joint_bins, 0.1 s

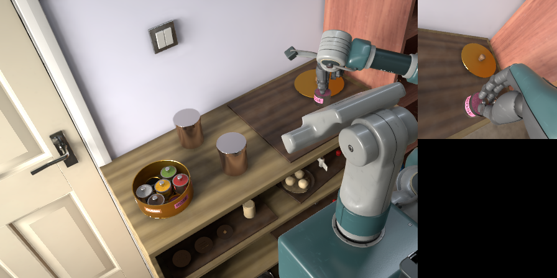R joints 106 73 -88 116 -116 99 -100, 497 -349 177, 1 1 -100, 72 -70 0, 6, tips 15 37 125, 24 57 125, 7 59 126, -10 41 59, -22 41 53. Torso joints 569. Base. Camera -173 320 900, 67 -28 -69, -51 -85 -14

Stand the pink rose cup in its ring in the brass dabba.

127 119 130 132 131 129 133 0 128 128 128 128 128 128 128 128 128 128 128 128 128 128 128 128 128 128 128
